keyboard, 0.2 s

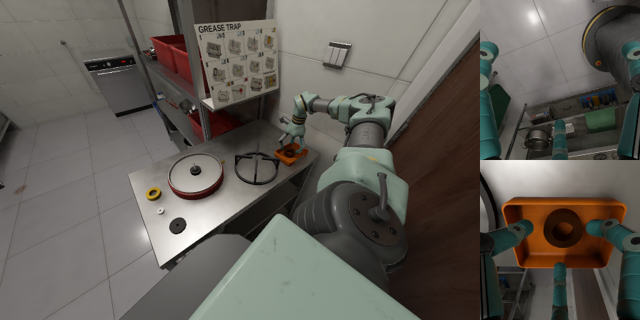R 265 539 641, 0 100 0, 99 0 13, 69, tips 0 -43 147, 37 21 147, -37 21 146. L -503 327 -61, 0 100 0, 69 0 73, 142, tips 0 82 147, 71 -41 147, -71 -41 147. Base. Head -47 45. Camera 598, 0 70 71, 100 0 0

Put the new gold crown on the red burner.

R> a31 r25 s13 z3
